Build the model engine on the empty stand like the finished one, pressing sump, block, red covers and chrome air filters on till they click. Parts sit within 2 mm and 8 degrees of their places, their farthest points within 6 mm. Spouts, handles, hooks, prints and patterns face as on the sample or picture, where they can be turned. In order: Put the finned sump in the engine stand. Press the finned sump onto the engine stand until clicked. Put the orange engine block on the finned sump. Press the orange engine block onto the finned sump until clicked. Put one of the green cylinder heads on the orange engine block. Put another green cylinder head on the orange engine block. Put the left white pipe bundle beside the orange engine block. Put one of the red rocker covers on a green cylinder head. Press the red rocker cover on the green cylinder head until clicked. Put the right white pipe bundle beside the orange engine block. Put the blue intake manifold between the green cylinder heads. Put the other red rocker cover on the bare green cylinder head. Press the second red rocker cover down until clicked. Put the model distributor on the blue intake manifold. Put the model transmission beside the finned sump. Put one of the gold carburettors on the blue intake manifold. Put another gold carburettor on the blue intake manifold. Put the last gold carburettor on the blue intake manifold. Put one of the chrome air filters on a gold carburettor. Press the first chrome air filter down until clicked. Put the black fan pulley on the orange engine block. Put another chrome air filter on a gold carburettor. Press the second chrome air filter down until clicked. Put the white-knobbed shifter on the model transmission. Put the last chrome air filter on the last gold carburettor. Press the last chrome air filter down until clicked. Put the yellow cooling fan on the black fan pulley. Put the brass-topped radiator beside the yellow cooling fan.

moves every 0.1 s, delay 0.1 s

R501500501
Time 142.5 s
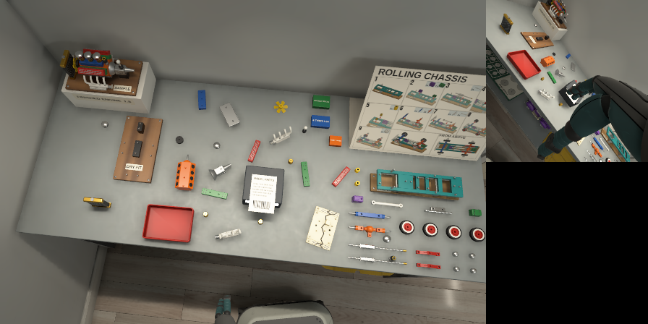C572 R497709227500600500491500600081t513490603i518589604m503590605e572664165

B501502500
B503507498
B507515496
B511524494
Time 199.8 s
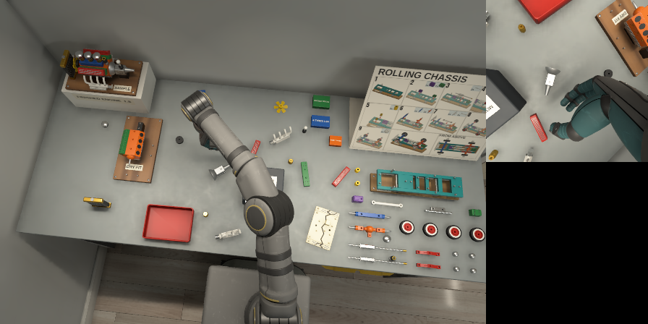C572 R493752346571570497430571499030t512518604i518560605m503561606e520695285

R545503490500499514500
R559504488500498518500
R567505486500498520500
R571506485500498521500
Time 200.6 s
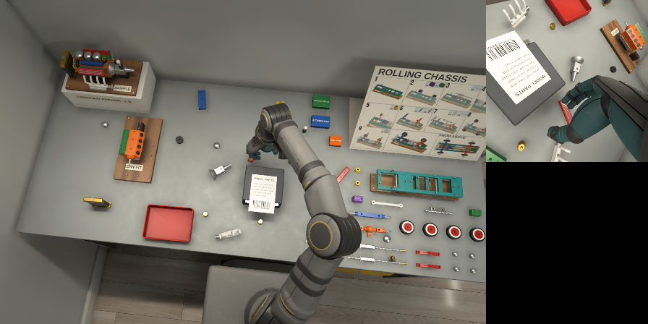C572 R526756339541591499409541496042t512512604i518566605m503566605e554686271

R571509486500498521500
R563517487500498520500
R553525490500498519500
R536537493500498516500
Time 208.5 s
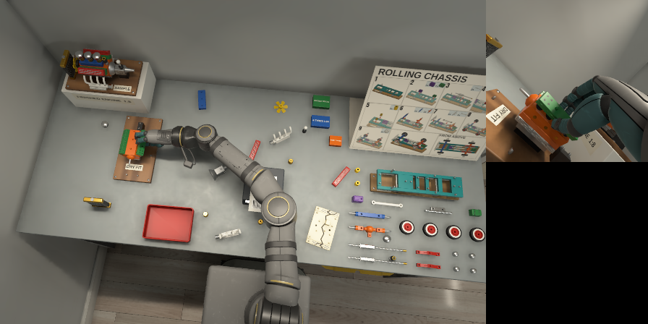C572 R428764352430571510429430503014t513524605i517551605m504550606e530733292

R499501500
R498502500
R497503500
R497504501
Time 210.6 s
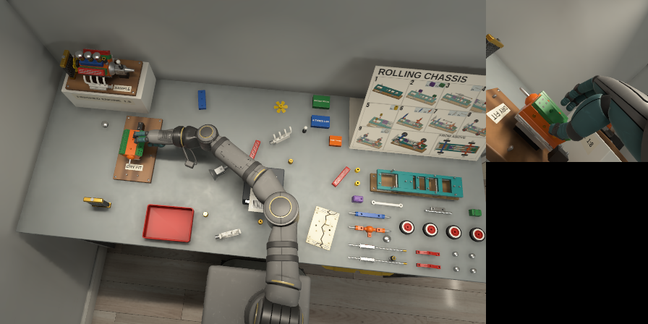C572 R429763352430571510429430502033t513516605i517561605m503562606e531733292

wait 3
Rt500498500i500504501m500496498
Rt500490501i499513502m500485489
Rt500480500i497522500m501475472
Rt500477498i496522497m502479464
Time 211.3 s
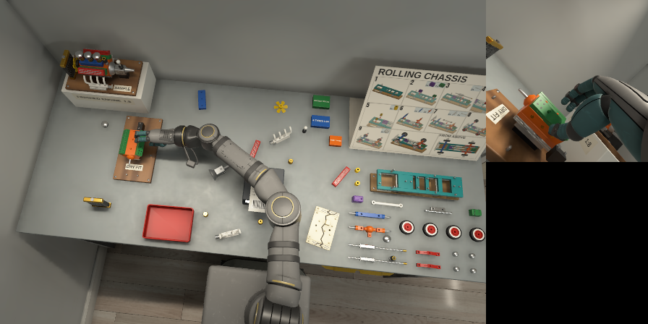C572 R430762352430571510429430502036t512514605i517566606m503557603e532732292

Rt500482498i496515497m501489469
Rm501498483
Rm500500493
hold
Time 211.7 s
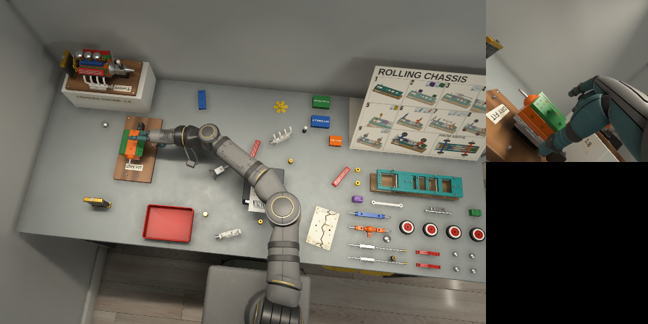C572 R430762352430571510429430502058t512492604i513588604m505536567e532732292

hold
R505498496499499499500t500501500i500499500
R511498490498498497500
R522499480496495493500
R532502470494493488500
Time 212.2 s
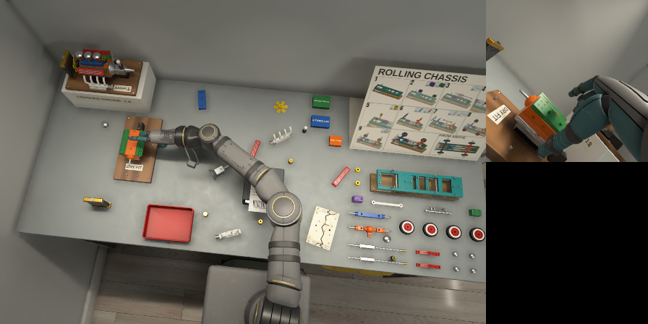C572 R431762351431572509428431502059t512491603i513588604m505537563e534731292

R540504462492491485500
R544505457490490483500
R546506455490489482500
R546506454489489482500
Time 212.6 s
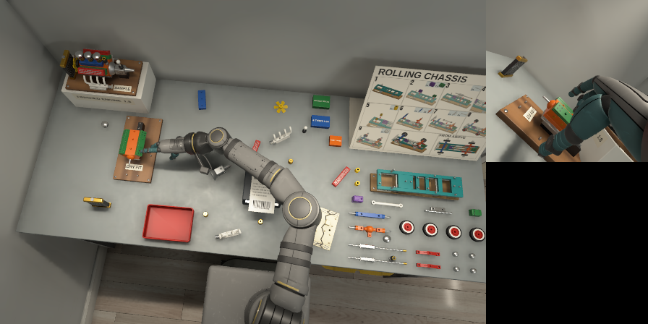C572 R442763340442581498419442500059t512491603i513588604m505536563e544722290

R546507454489489481500
R546507453489489481500
R546506453489488481500
R546506453489488482500
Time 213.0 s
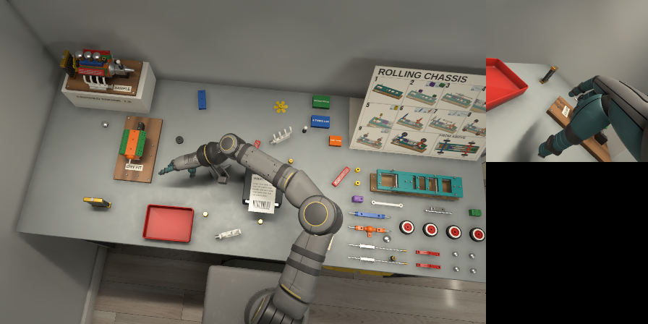C572 R457766325460590483409459496059t512491603i513588604m505536563e552709285

R546507453489488482500
R546507454489489482500
R545507454489489481500
R545507454490489482500
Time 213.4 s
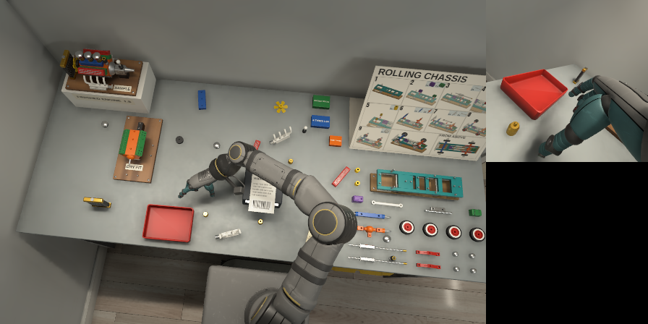C572 R473768310481593469403477488059t512491603i513588604m505536563e556699279

R542508456490489483500e503481485
R538509459491490485500e503485488
R529509468493492488500
R520507478495495492500
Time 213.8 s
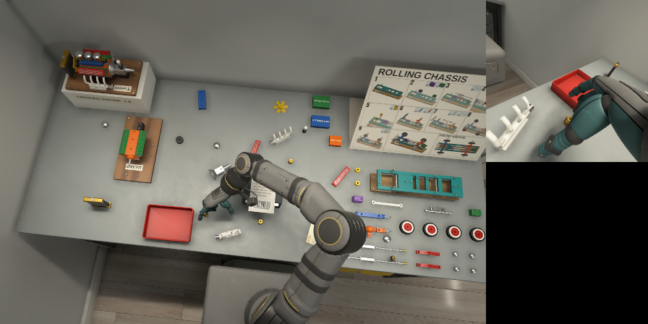C572 R487771295503591458402494479059t512491603i513588604m505536563e557692274

R510505488
hold
R502501499500499499500
R501500500
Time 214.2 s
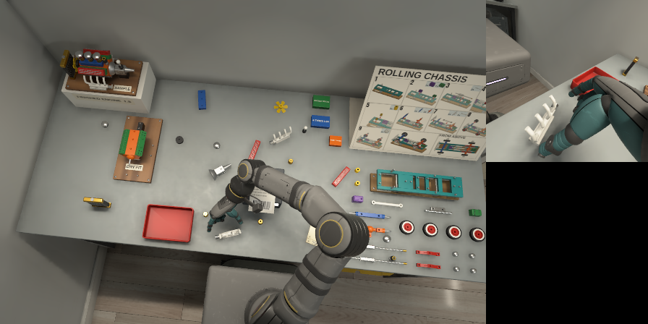C572 R492773289511588455403499475059t512491603i513588604m505536563e558691273

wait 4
R500500500
hold
hold
R500500501
hold
hold
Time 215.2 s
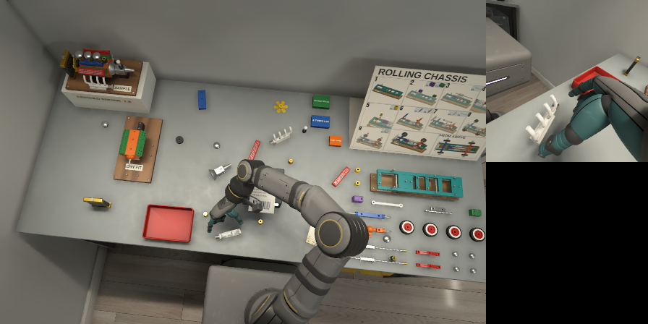C572 R492773289512588455403500474059t512491603i513588604m505536563e557690273

hold
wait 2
R501503497
R501508495
R502515491
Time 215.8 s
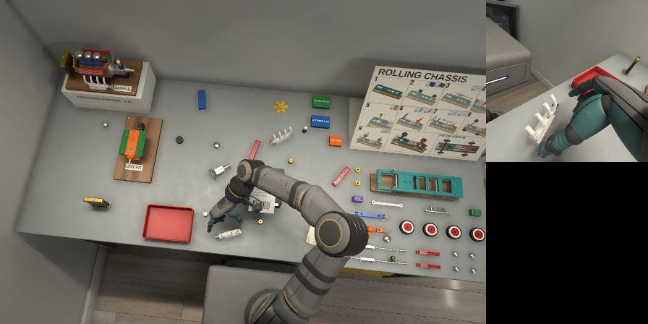C572 R492774289512588455403500474059t512491603i513588604m505536563e557691273

R503520490
R503520489
R502517491
R502510494
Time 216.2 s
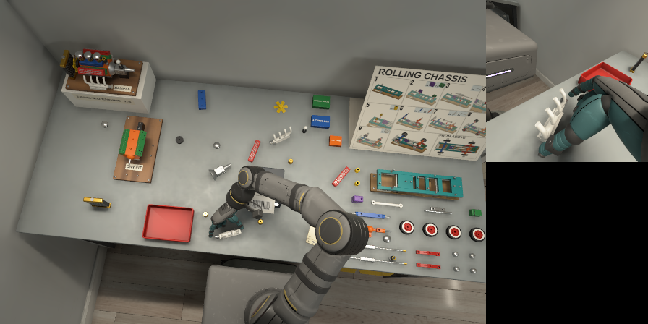C572 R493780286512588455403500474059t512491603i513588604m505536563e558692274

R501505497
hold
hold
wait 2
Rt500507501i500493501
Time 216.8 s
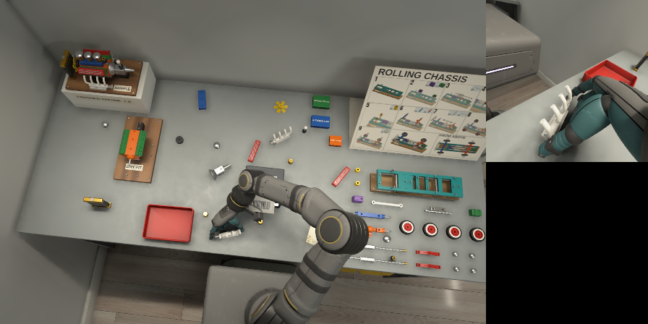C572 R493782285512588455403500474059t512491603i513588604m505536563e558693274

Rt500509501i500490501
Ri500491501
Rt500506500i500492500
Rt500503501i500496501
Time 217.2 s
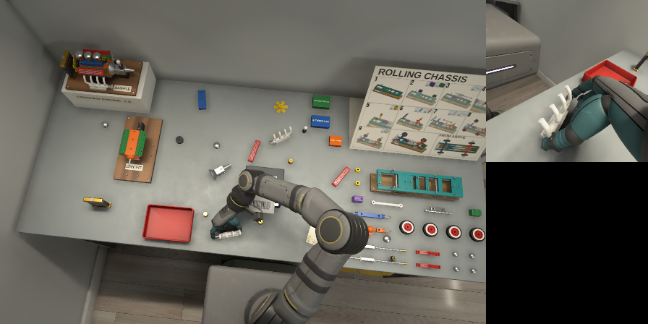C572 R493782285512588455403500474048t513498604i513580605m505536563e558693274

Rt500507501i500492501m500500498
Rt501512501i501488501m500500497
hold
Rm500500497
Rt500511501i500489501m500500497
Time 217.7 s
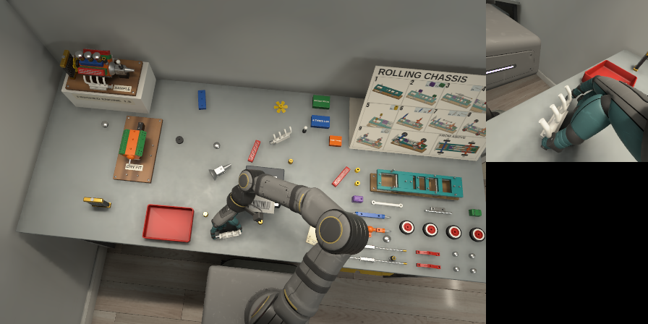C572 R493782285512588455403500474046t513499604i513578605m505537560e558693274

hold
Rm500500497
hold
R501497500
R501491500500501500500m500500498
R500481501500504499500
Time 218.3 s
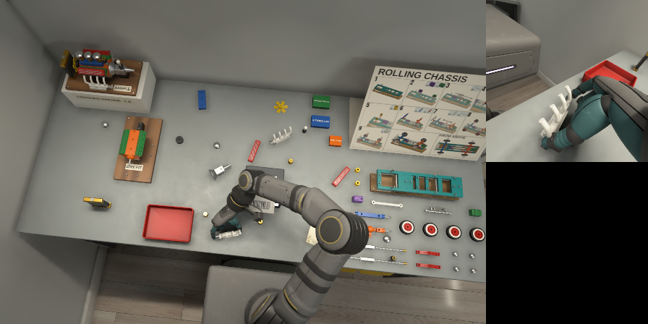C572 R493782285512588455403500474046t513499604i513579605m505537556e558693274

R498469503500509497500
R494465508501514495500m500501498
R489468514502518493500
R483478521502521493500
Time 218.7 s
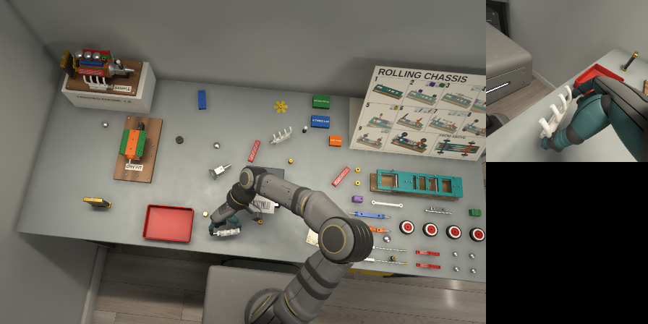C572 R492773286510588454401504484047t513499604i512579605m505537553e558687270

R478488527503522493500
R475495531503523493500
R474498533503523493500
R474499533504524493500
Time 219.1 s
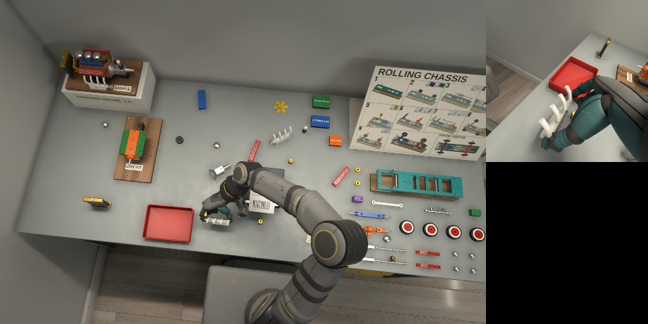C572 R485768295507589455401512509047t513499604i512579605m505538553e553682268

R473499533504524494500
R473499534505524496500
R473499534505524497500
R473499534506524498500
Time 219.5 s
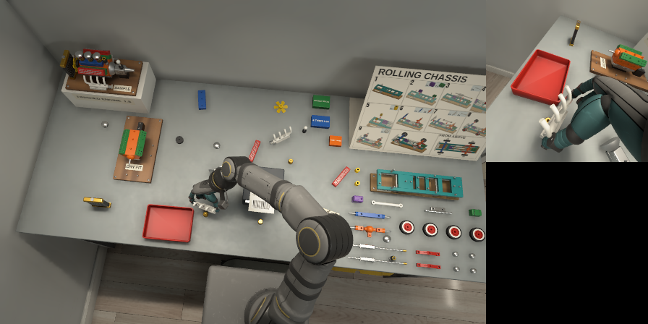C572 R476768305501591458408518535047t513499604i512579605m505538553e546680270

R473499534506524498500
R473499533506523498500
R473499534506523499500
R473499533506523501500
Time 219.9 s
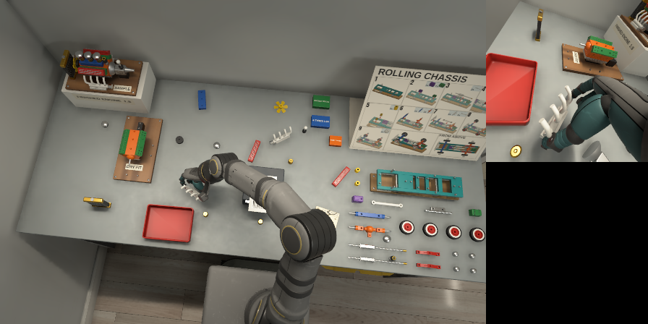C572 R468768315494593463419517556047t513499604i512579605m505538553e538678271

R473499534506524503500
R473499533505524504500
R473499533505524504500
R473499533505524504500
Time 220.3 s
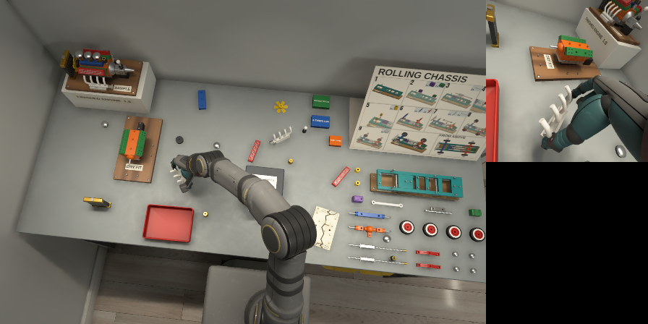C572 R458768328482594472439512578047t513499604i512579605m505538553e528678273

R474499533505524505500
R474500532504524506500
R475500532504523507500
R475500532503523507500
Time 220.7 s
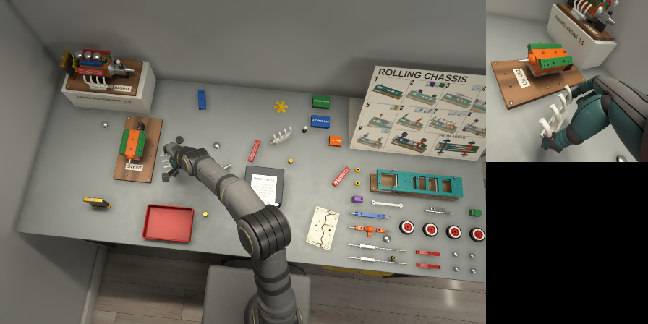C572 R448768339471594483462505592047t513499604i512579605m505538553e517679273

R475500532502523508500
R476502530502523508500
R477506528502523508500t499511501i501489501
R479512523502520507500
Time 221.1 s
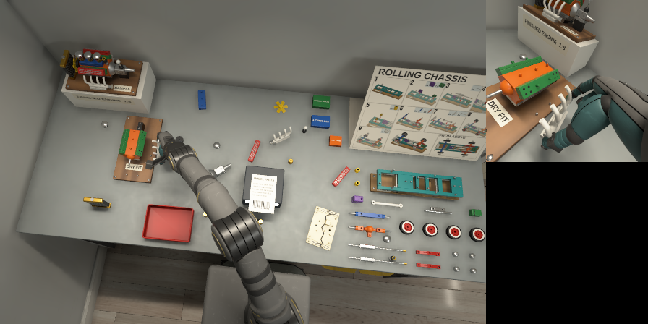C572 R441768348461592492483501599047t513499604i512579605m505538553e503683272

R482519517502516506500
R487522510501511504500
R492519505501507503500
R496512502
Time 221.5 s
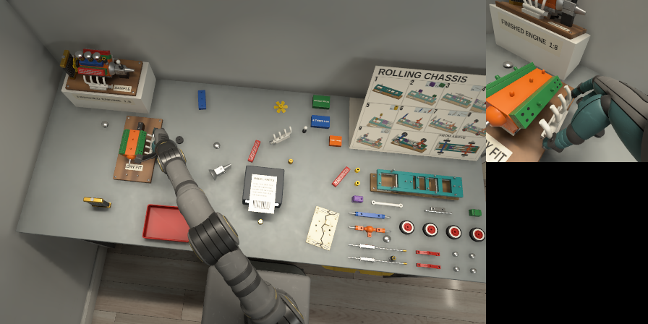C572 R433774355454589502503499600047t511499604i513579605m505538553e491691271

R498506500
hold
hold
Rt502511501
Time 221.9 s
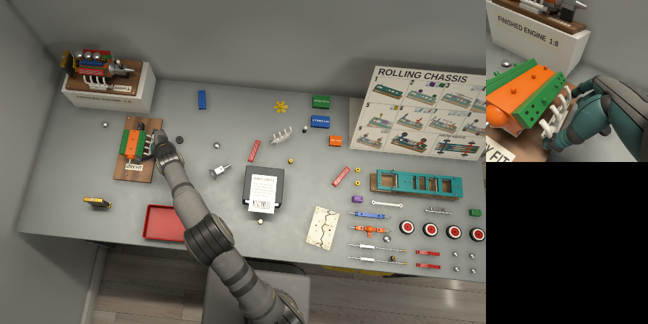C572 R432777355453588504506499600047t511499604i513579605m505538553e489693271

hold
hold
hold
R502499500
hold
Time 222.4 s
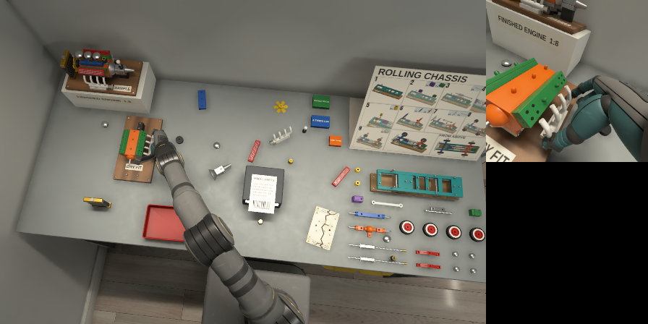C572 R432777355453588504505499600047t513499604i513579605m505538553e488693271

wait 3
R500500500
R499500500
hold
R499500500
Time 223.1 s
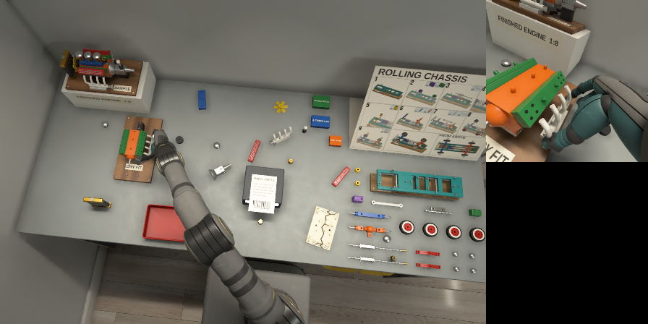C572 R432777355453588504505499600047t513499604i513579605m505538553e489693271

R500500500
R501501500
R501503500
R501504500
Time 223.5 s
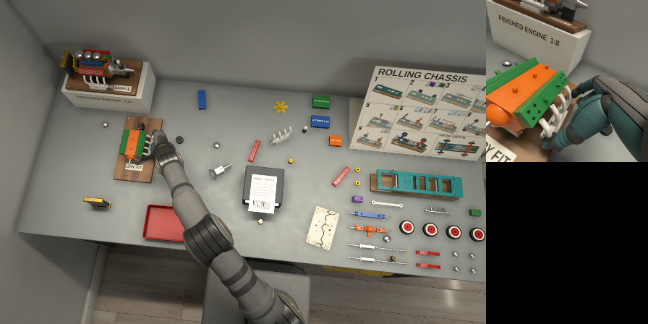C572 R432777355453588504505499600047t513499604i513579605m505538553e488694271

R501505500
R501505500
R501504500
hold
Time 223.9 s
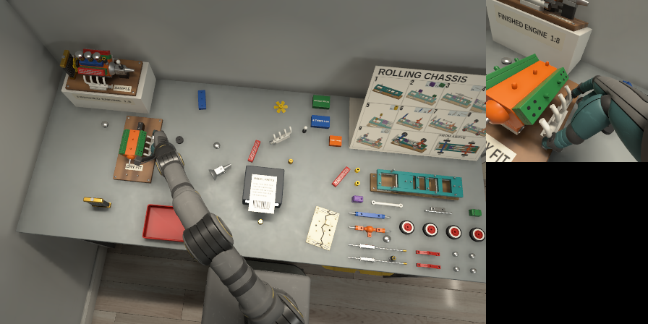C572 R432779355453588504505499600047t513499604i513579605m505538553e488695271

hold
Rt500509501i500492501
R501500500t500503500i500497500
Rt500499500i500501500
Rt500499500i500501500
Rt500498500i500502500
Rt500498500i500502500
Rt500495500i500506500m500500501
Rm500499505
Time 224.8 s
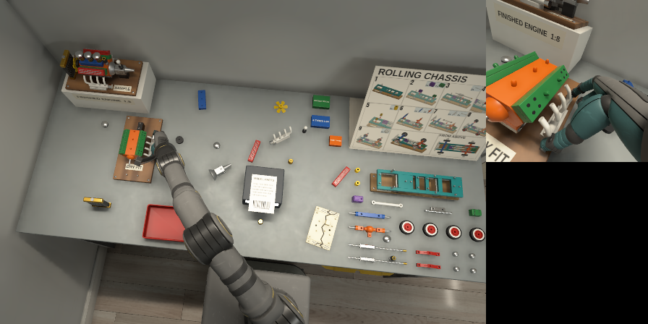C572 R432779355453588504505499600052t513495604i513582605m505538553e488695271

Rm500498506
R501498500m500499506
R503496500m500500505
R505492499
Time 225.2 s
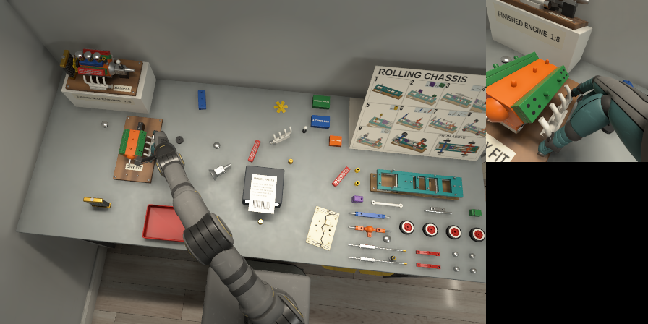C572 R432779355453588504505499600057t513492604i513587605m505536559e488695271

R508486499
R510482499499500500500m500500501
R510481499m500500501
R509485499
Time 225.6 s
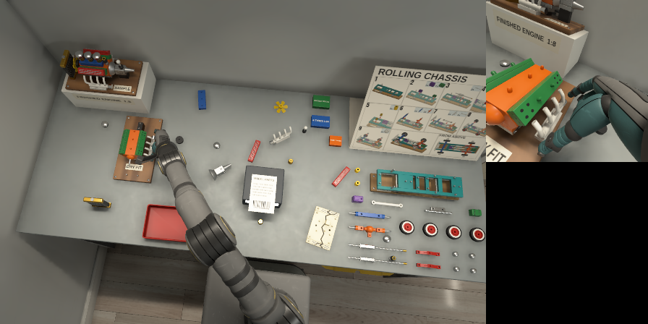C572 R434775355453588503505499600057t513492604i513587605m505536562e490692271

R506490500
hold
R502498500
hold
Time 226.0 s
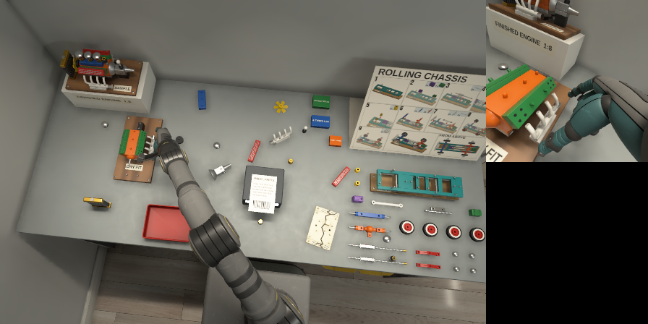C572 R436772355453588503505500600057t513492604i513587605m505536562e492689270

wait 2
Rt499500500m500500501
Ri501501500m500501510
Rt500499500i503502500m499512530
Rt500498499i504502499m498531539
Rm499549532
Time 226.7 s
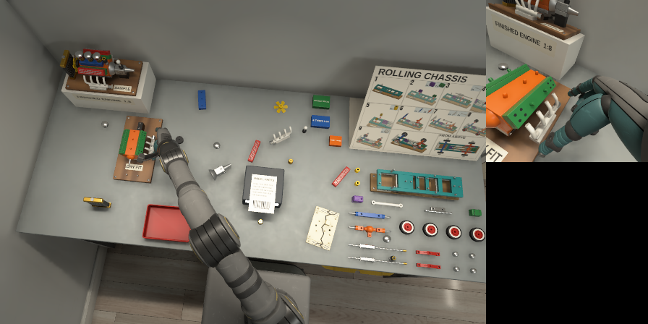C572 R436772354453588503505500600060t513491604i515588604m504540582e492689270

Ri502501500m500539515
Rm500524502
Rm500512499
hold
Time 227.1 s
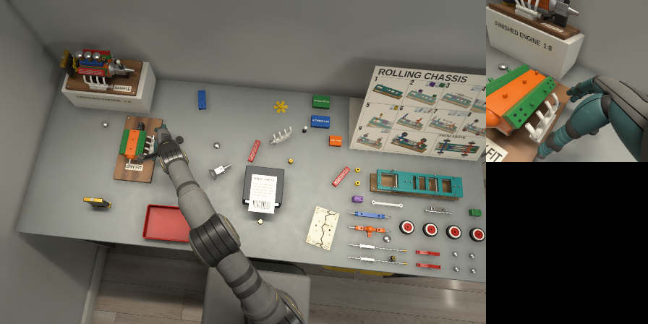C572 R436772354453588503505500600081t513490603i517588605m504584605e492689270

R501495500t500506501i500494501m500492500
R502488500501500499500t500512501i500488501m500488500
R505478500501498499500t500516501i500487500m500488500
R511468499501496498500t500513500i500490499m500489500
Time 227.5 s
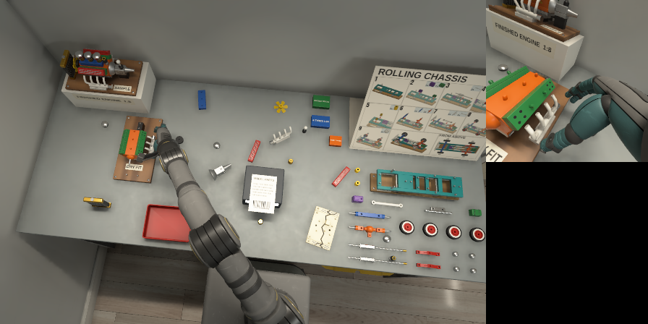C572 R436771355453588503505500600074t513495604i517582606m504581605e492688269

R523466497501494497500t500512500i500489500m500488500
R540472494502492495500t500504500i500497500m500497500
R554483492502490495500t500508500i500494500m500497500
R564491490502489494500t500503500m500497500
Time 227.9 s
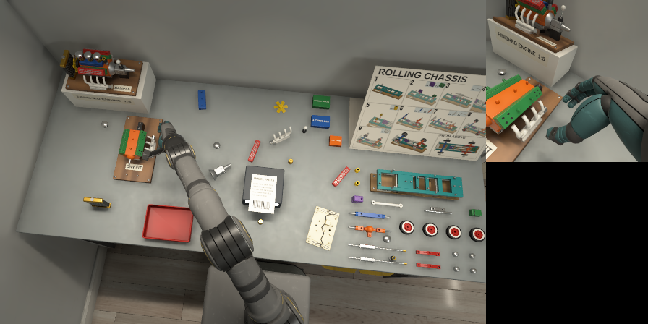C572 R444761353456590502499497600047t513510604i517570605m504570605e499681268

R569496489502489494500i500498500m500498500
R570498488502489494500t500506500i500496500m500496500
R571498488502489494500t499500500i500499500m500499500
R572498489502488494500t500504500i500496500m500498500
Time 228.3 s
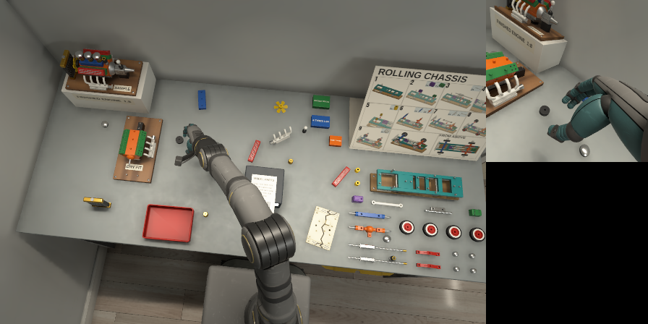C572 R466760350463593499487495599039t513515605i517566605m504566605e518674268

R572498489502488494500t500498500i501500500
R573498489502489495500i500501500
R573499489502489495500
R573499489502489495500i500501500
